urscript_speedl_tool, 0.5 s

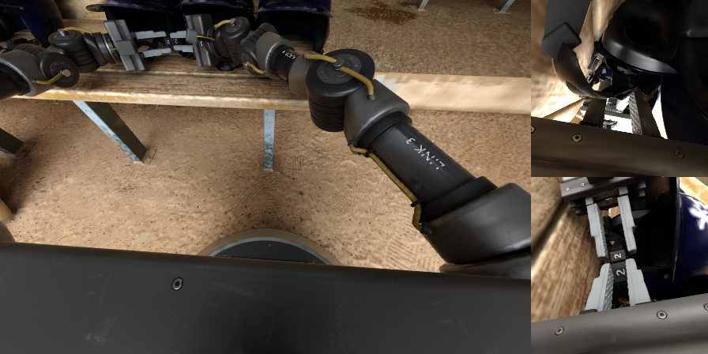R -253 268 615, -91 17 39, -5 -95 30, 18. L -291 267 610, 89 9 45, -5 -95 30, 27. Head 4 59. Camera 323, 0 86 52, 100 0 0

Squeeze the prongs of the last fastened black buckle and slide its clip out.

speedl(in_tool([0.000, 0.000, 0.000, 0.00, 0.00, 0.00]), a=5) # right
rq_move(255) # right
speedl(in_tool([0.002, -0.001, 0.000, 0.00, 0.00, 0.00]), a=5) # left
rq_move(255) # left
set_head([0.00, 0.00])
